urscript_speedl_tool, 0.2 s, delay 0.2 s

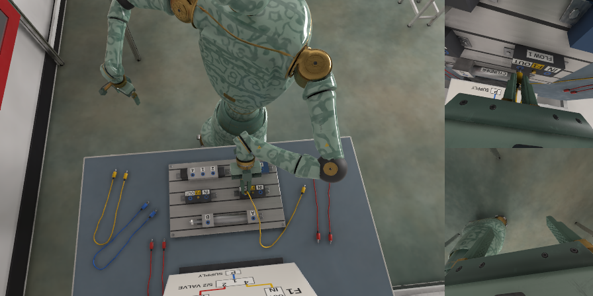R -436 1128 669, 0 100 0, -83 0 56, 110. L 111 1026 194, 6 77 -64, 100 -1 9, 12. Base. Camera 1904, 2 94 34, 100 -2 0

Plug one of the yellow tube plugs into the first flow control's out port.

speedl(in_tool([0.000, 0.000, 0.000, 0.00, 0.00, 0.00]), a=5) # right
rq_move(0) # right
speedl(in_tool([0.015, 0.002, 0.016, 0.00, 0.00, 0.00]), a=5) # left
rq_move(255) # left
set_base([0.000, 0.000, 0.00])
